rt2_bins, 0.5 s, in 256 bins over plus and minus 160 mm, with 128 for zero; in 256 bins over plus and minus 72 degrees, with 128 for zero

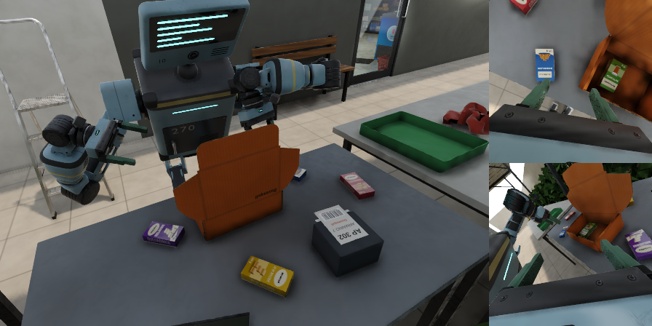R 378 -217 209, 33 90 -28, 83 -42 -37, 110. L 430 168 146, 33 13 -93, 33 -94 -1, 76. Base. Camera 1144 -153 572, -80 27 -54, 36 93 -6

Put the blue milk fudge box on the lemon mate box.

0 128 128 128 128 128 128 0 128 128 128 128 128 128 79 80 92 139
